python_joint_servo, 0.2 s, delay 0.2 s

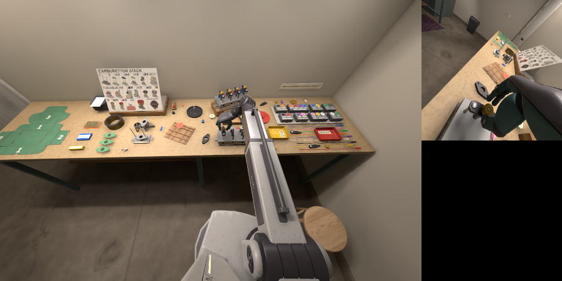R joints -20 87 154 37 -84 -86, 606 318 977, 0 -1 -100, -22 98 -1, 28, tips 15 26 122, 24 69 123, 6 69 123, -8 32 78, -18 32 70. Torso joints 709. Base. Camera 22 196 1678, 54 19 -82, 34 -94 0
arm.servo_j([-0.342, 1.522, 0.154, 0.641, -1.464, -1.502])
arm.gripper.move(0.028)
arm.move_thumb(0.015, 0.026, 0.122)
arm.move_index(0.024, 0.069, 0.123)
arm.move_middle(0.006, 0.069, 0.123)
arm.move_ring(-0.008, 0.032, 0.078)
arm.move_little(-0.018, 0.032, 0.070)
torso.move(0.709)
base.move(0.000, 0.000, 0.000)

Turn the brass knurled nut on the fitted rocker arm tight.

arm.servo_j([-0.390, 1.526, 0.237, 0.541, -1.910, -2.125])
